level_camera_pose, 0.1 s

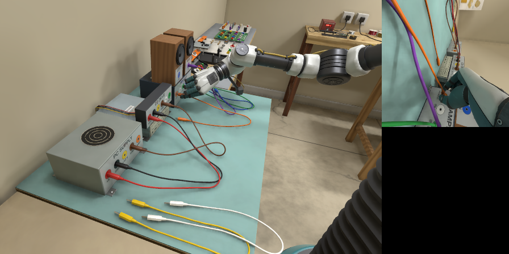R 2 412 768, -79 56 23, -33 -7 -94, 1, tips 15 35 125, 16 57 126, 6 44 74, -10 41 66, -22 39 60. Base. Camera 464, 4 59 81, 100 -6 0
R501603442421556523467493406001t500500500i500500500m500500500r500500500l500500500 B500500500

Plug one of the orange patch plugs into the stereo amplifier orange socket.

R500603442421556523467493406000t503529486i506472485m500500498r500500498l501500498
